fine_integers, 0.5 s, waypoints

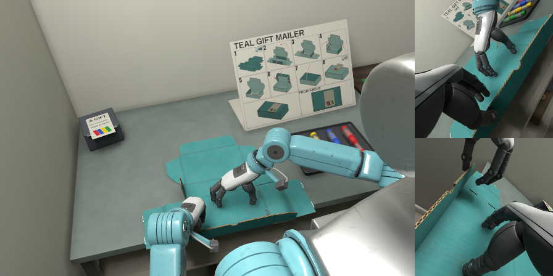R 468 138 867, 1 0 -100, 26 96 0, 79, tips 15 2 125, 20 93 126, 4 100 125. L 394 262 905, 11 -5 -99, -90 42 -13, 30, tips 16 -26 124, 21 -71 126, 4 -71 125. Base. Camera -122 323 1666, 73 -15 -67, -27 -96 -7
46841,13757,86704,4169,31068,-19,7920,1455,239,12541,2036,9269,12601,383,10049,12497,39446,26242,90505,-16447,25925,-1629,2985,1614,-2634,12382,2118,-7098,12561,417,-7141,12532,0,0,0

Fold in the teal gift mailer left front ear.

46680,12996,84498,4221,31161,-501,6433,1561,442,12526,2089,9120,12601,384,9748,12498,39510,26286,90320,-16463,25965,-1593,3319,1508,-2244,12479,2115,-7104,12559,414,-7121,12526,-5,-10,-2
